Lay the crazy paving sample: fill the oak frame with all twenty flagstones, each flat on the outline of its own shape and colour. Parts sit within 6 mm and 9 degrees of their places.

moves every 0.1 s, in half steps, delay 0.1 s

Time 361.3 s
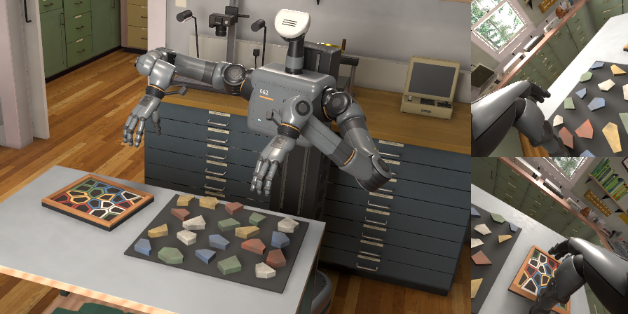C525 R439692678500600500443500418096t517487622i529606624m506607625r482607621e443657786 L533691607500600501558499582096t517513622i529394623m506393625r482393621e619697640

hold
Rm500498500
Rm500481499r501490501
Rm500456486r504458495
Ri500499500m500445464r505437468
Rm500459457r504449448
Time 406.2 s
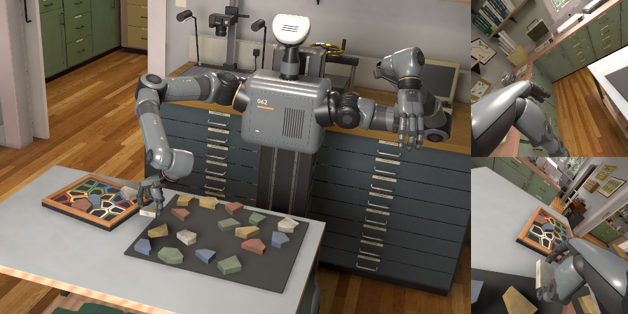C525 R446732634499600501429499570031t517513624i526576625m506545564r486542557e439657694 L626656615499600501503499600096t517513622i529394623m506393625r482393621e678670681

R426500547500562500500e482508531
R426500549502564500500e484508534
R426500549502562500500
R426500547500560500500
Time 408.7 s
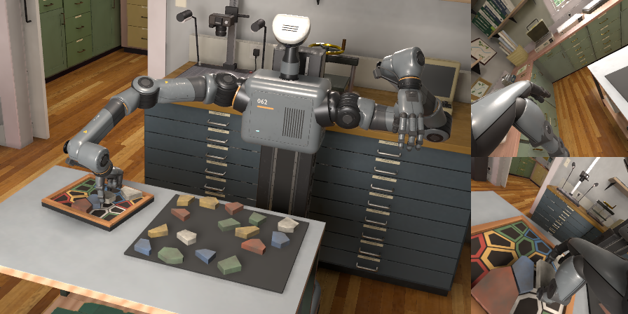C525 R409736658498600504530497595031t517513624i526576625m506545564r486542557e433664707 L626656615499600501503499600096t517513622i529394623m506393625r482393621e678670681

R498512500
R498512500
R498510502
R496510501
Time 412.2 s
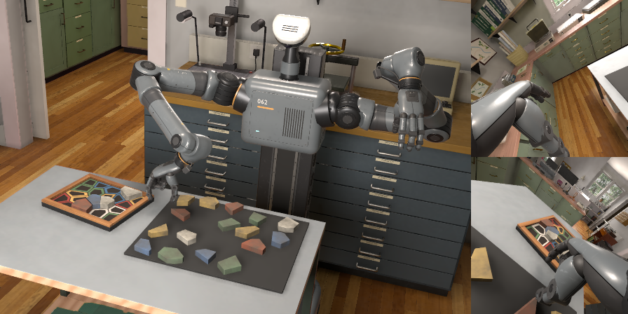C525 R456732651497600500402497517036t517510624i527582625m506544575r487540566e433651711 L626656615499600501503499600096t517513622i529394623m506393625r482393621e678670680

R556502494500444498500
R545506496500456500500
R533512496500468500500
R519516497500480500500
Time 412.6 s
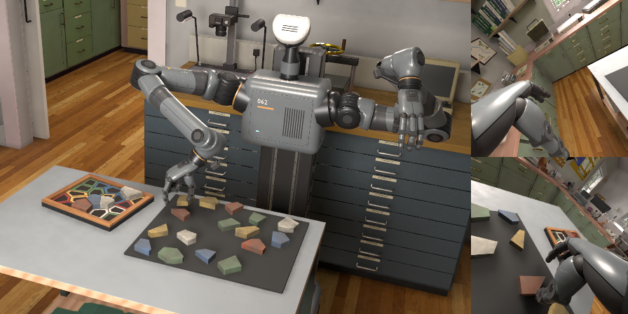C525 R469733650497600500403497475036t517510624i527582625m506544575r487540566e433650711 L626656615499600501503499600096t517513622i529394623m506393625r482393621e678670680

R508518500500490498500
R502516500
R500512500
R500506500
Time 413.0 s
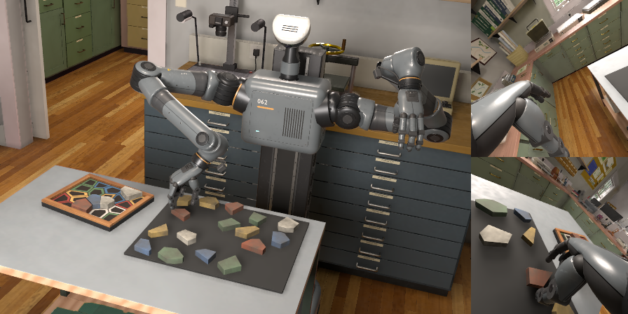C525 R471737650498600500406498466036t517510624i527582625m506544575r487540566e434652710 L626656615499600501503499600096t517513622i529394623m506393625r482393621e678670680

hold
R500500500
hold
hold
R498506500t500504500i500496500e500496498
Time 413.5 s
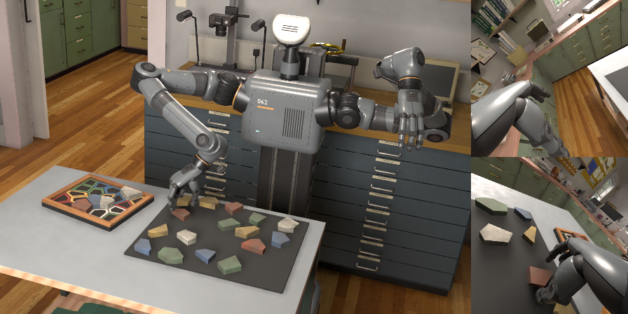C525 R471737650498600500406498466036t517510624i527582625m506544575r487540566e434652709 L626656615499600501503499600096t517513622i529394623m506393625r482393621e678670680

R498514500498498502500e503500493
R498520500t500504500i499495500
R500522500500500500500t500503500i500496500
R500520500t500503500
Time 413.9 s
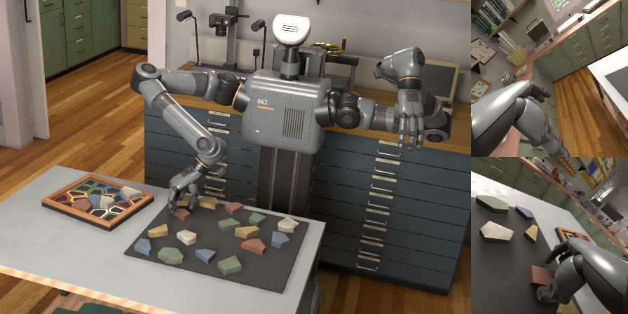C525 R471741649497600499406497465030t517514624i526577625m506544575r487540566e434652708 L626656615499600501503499600096t517513622i529394623m506393625r482393621e678670680

R500514500t500501500i500497499
Rt500505500i499493499m500500498r500500499
Rt500501500i500499500m500499500r500500501
Rt500501500i500502500m500500501
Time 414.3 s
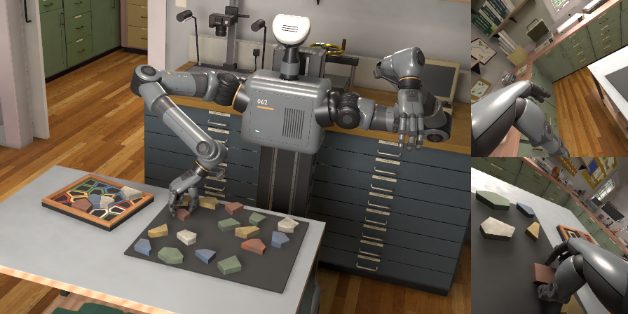C525 R471743649497600499406497465024t517518624i526572625m506544574r487540566e434654707 L626656615499600501503499600096t517513622i529394623m506393625r482393621e678670680

Rm500500501r500500501
Rt500503500i500497500
Rt500505500
Rt500505500i500496500
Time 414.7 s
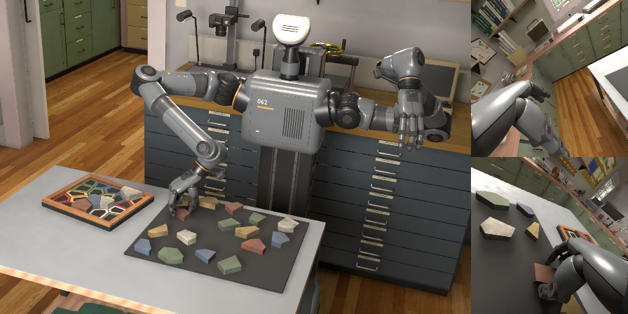C525 R471743649497600499406497465024t517518624i526574625m506544575r487540567e434654707 L626656615499600501503499600096t517513622i529394623m506393625r482393621e678670680

Rt500505500i500495500
Rt500499500
Rt500503499i500497499r500500499
Rt501507498i500494498m500500497r500500497
Rt501509498
Ri500493499m500500497r500500497
